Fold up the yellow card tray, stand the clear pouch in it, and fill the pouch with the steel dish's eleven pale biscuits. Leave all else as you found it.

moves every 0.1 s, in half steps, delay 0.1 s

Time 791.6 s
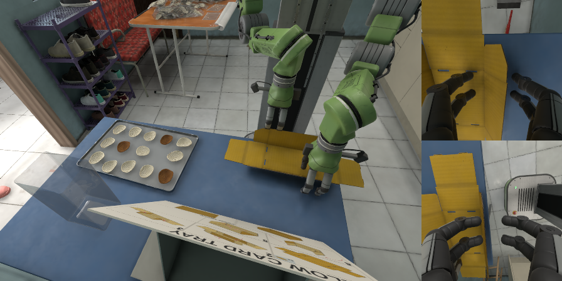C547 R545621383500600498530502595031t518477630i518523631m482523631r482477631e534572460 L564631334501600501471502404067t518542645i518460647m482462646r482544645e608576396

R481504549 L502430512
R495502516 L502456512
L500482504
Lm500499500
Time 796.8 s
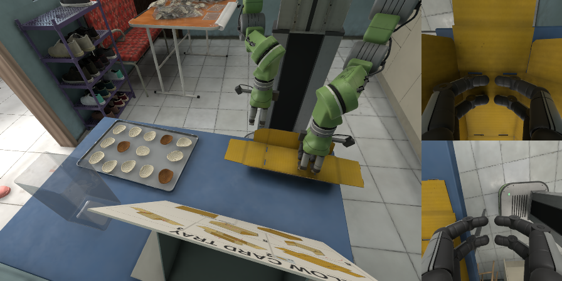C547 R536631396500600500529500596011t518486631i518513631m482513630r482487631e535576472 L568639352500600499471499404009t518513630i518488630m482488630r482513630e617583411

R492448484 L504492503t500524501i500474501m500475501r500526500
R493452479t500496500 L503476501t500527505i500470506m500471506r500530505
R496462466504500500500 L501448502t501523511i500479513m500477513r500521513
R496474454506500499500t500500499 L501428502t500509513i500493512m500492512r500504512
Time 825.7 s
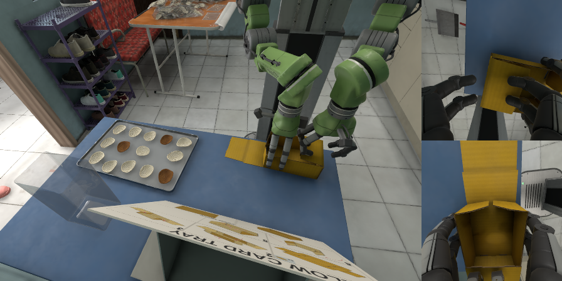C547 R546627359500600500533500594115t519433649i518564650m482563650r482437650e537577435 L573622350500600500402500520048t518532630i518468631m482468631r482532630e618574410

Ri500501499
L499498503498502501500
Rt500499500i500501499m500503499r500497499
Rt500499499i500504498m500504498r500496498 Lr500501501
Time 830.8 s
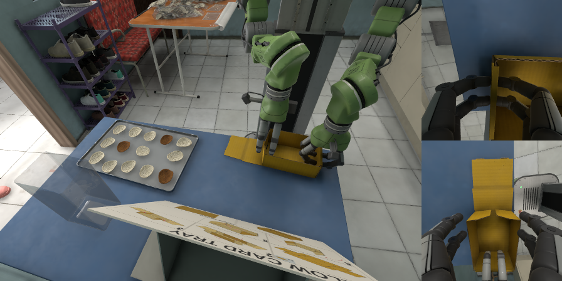C547 R535616363501600499533500594097t519442647i518556647m482555647r482445647e535572437 L575634350500600500405500532002t518511627i518492627m482492628r482510628e620578412

R435504523501498502500t500506500i500489499m500489498r500511497
R437504522t500508500i500489494m500489493r500511493
R438506524t500509500i500488489m500488488r500512487
R437512527t500509497i500489485m500490486r500508489
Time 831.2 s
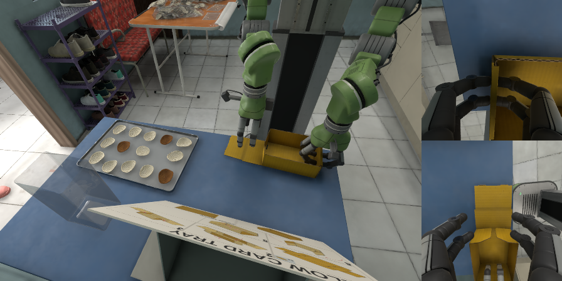C547 R522617367501600499532500595074t519451647i518541643m482540643r482460642e533572442 L575634350500600500405500532002t518511627i518492627m482492628r482510628e620578412

R438516524t500509493i500496493m500496493
R440522523t500509490i500498494m500498495r500502495
R442528522t500507491r500502497
R445532520i500499498
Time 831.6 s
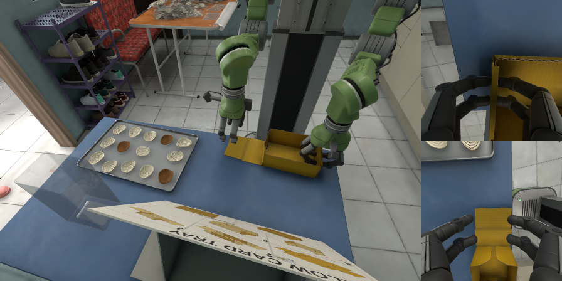C547 R510621372501600500532500595055t519462640i518533633m482533632r482467632e532573444 L575634350500600500405500532002t518511627i518492627m482492628r482510628e620578412

R450536517t500502496
R466536513t500503496 L503500501503500505500
R482534509t500502501i500496499m500496499r500504499 L503498501503500510500
R494532506t500499501i500499500m500500501r500500501 L504498500504500512500
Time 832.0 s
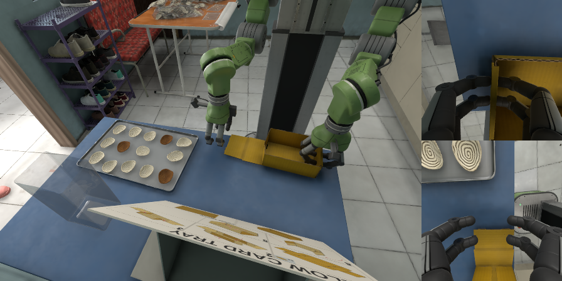C547 R500629375501600500532500595049t518467632i518532631m482532630r482468630e531576445 L575634350498600501405498532002t518511627i518492627m482492628r482510628e620578412

R498532501t500500499i500499500m500499500r500501500 L504498500504500512500
R500532500t500501496i500502500m500502500r500498500 L504498500503500510500
R503530501t500501497m500501500 L503500501502500508500
R501520502
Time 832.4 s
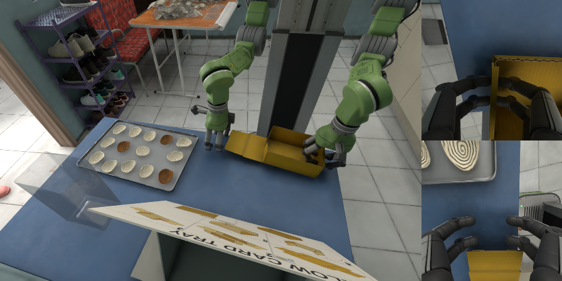C547 R499636375500600500532500595048t518468631i518531630m482531630r482469630e531578445 L575634349490599503406490532002t518511627i518492627m482492628r482510628e621579413

R501510502
hold
hold
hold
R533498494 Lt500493497m500514491
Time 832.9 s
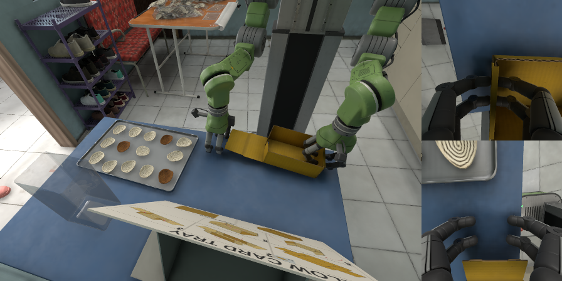C547 R499638375500600500532500595049t518468630i518532630m482532631r482468630e531579445 L575634349489599504406489532002t518511627i518492627m482492628r482510628e622579413

R563492487500502500500
R565462486
R552426486
R551414484 L499498503498500496500
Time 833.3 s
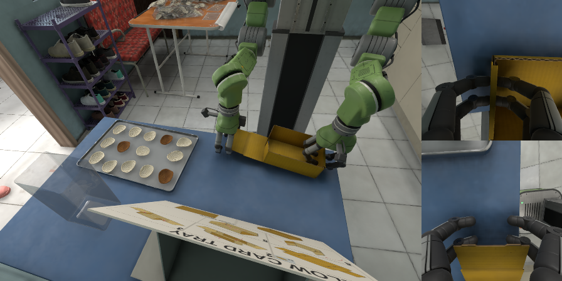C547 R508635373499600500533500594049t518468630i518532630m482532631r482468630e533579446 L575634349489599504406489532002t518510628i518492628m482492628r482510628e622579413

R559420480 L497498504497500490500
R571436476 L496498502496500488500
R581450473501502497500 L498498501496500488500i500514490m500515489r500484489
R589466471501508497500 L498500501497500490500
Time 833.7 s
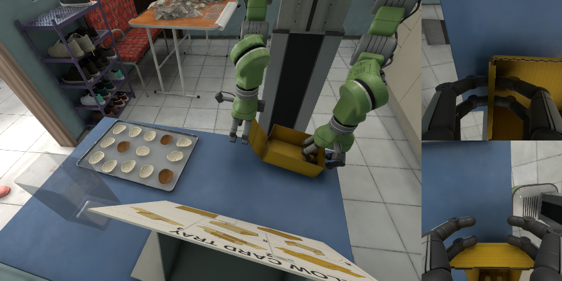C547 R521619369499600499533501594049t518468630i518532630m482532631r482467630e533573443 L575634350494600502406494532002t518510628i518492628m482492628r482510628e621578413

R588482469500520500500r500501501 L499500503498500492500
R567502478500544500500e510504476
R544518488498570496500 L496498505499500498500t500493495i500514491m500516491r500485491e498492501
R522526495498584496500m500495499r500502500 Li500515490e499490503
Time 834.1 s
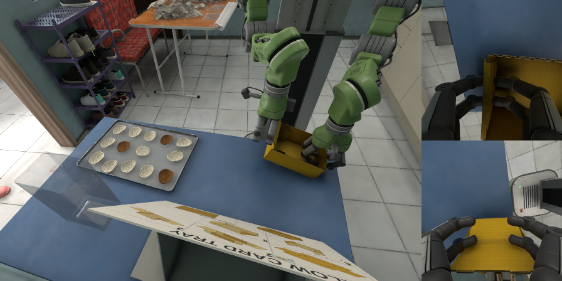C547 R537615363499600500547501588049t518468630i518532630m482536631r482467631e536572437 L576634349500600500406499533003t518510628i518491628m482490628r482509627e620578412

R513524495499588498500m500493499r500501499 Lm500517490
R511524494500590500500r500500499 Lt500499500i500521487m500519487r500489493
R513526491502592504500m500501504 Lt500501501i500524485m500521485
R509522491503590505500m500505505r500499500 Li500519488m500518487
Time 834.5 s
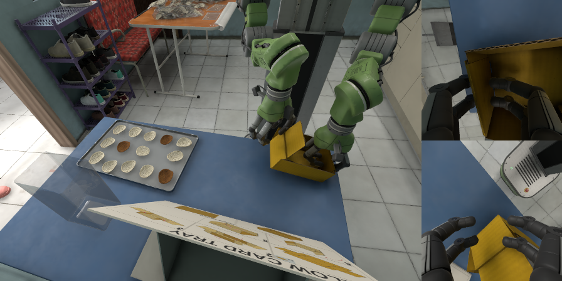C547 R539618363502600499583499556049t518468630i518532630m482525626r482469631e536577437 L577634348500600499405500532006t518503623i518481632m482487632r482506626e620577412

R504506498500558504500m500503502 Lt500496498i500515490m500516489
Rm500503501
hold
Lt500495497
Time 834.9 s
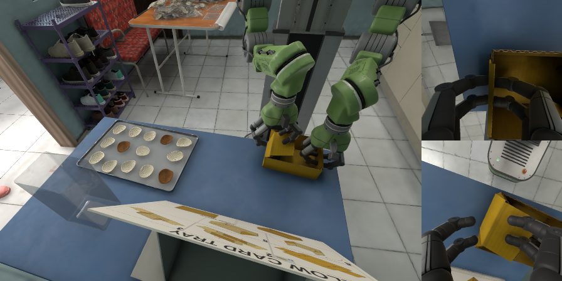C547 R541621361500600500599500510049t519468630i518532630m482531631r482468630e536580436 L575634349500600500405500533002t518507625i518490630m482490630r482508627e619577412

Rm500502500 Li500514491
Lr500487492
hold
hold
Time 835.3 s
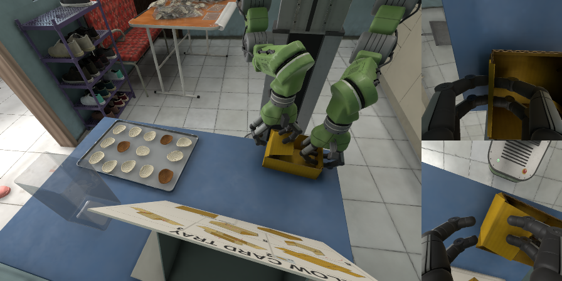C547 R540621362500600500599500510049t519468630i518532630m482532631r482468630e536580436 L575634350500600500405500533002t518508625i518490630m482489630r482507627e619577412

hold
hold
hold
hold
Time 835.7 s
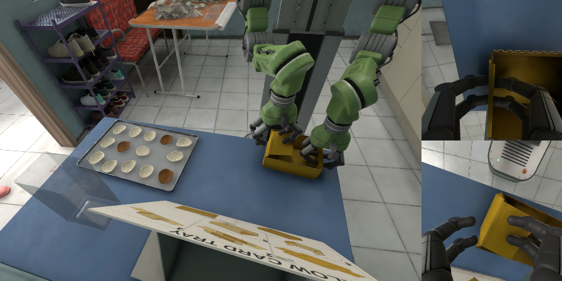C547 R540621362500600500599500510049t518468630i518532630m482532631r482468630e536580436 L575634350500600500405500533002t518508625i518490630m482489630r482507627e619577412

R503502501500516500500 L500500500
R504504498500534500500 L499502498t500494496i500513492m500515490
R507506496500556500500
R510508497500568500500
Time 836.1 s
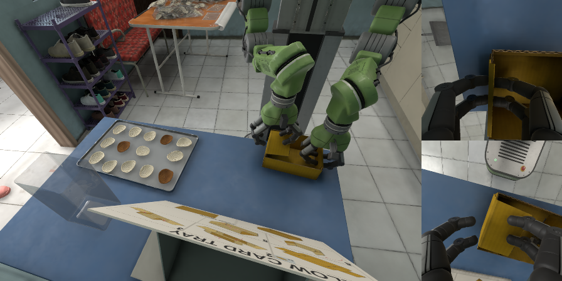C547 R541622361500600500600500498049t518468630i518532630m482533631r482468630e536581435 L575634349500600500405500533002t518508625i518490630m482489630r482507627e619577412

R506506499500548500500
R503500501500518500500m500500499
hold
hold
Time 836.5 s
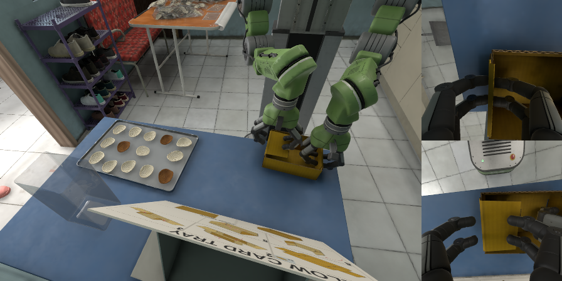C547 R542623361500600500594500466049t518468630i518532630m482533631r482468630e537582434 L575634349500600500405500533002t518508625i518490630m482489630r482507627e619577412

hold
R500500500m500499500 L501508502t501493495
L501514502
L501522502
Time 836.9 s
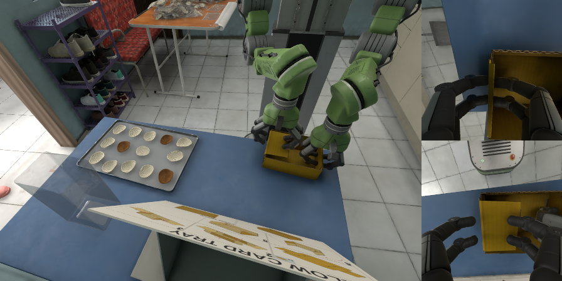C547 R542623361500600500594500466048t518468630i518532630m482532630r482468630e537582434 L575635349500600500405500533002t518508625i518490630m482489630r482507626e619577412

L501526502
Ri500500501 L503526501t499496499i500517488m500517489r500488494
hold
hold
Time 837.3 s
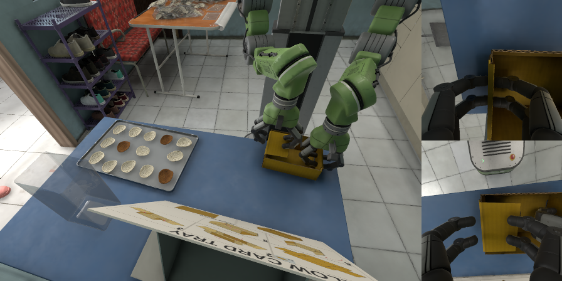C547 R542622361500600500594500466048t518468630i518532631m482532630r482468630e537582434 L575635349500600499406500533002t518508625i518490628m482489628r482508625e619577412

Li500516491m500516491
R500504500t500503500i500497500m500497500r500503500
R501518497t500505500i500495500m500495500r500505500
R502532495i500495500
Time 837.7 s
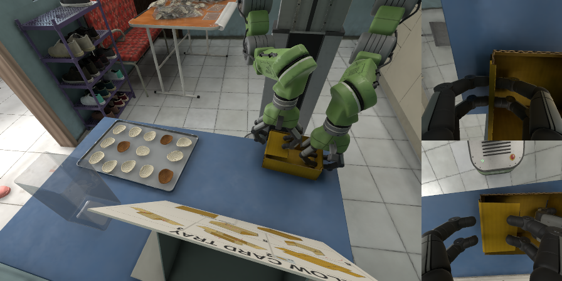C547 R542623361500600500594500466047t518468630i518531631m482531630r482468630e537582434 L575636349500600499405500532003t518509626i518490627m482490627r482509626e619577412

R500538496t500506500i500495500m500495500r500505500
R497538499t500500501i500495500m500495500r500500501
R495532503t500499500i500495500r500499500
R495528503i500501500m500496501
